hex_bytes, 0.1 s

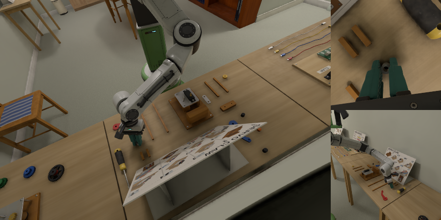R -232 630 274, -3 94 -34, -100 0 8, 15. Base. Camera 648, -13 81 57, 99 15 0

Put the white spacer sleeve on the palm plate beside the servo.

81A7CB74280B7FB7E8FFF800800800
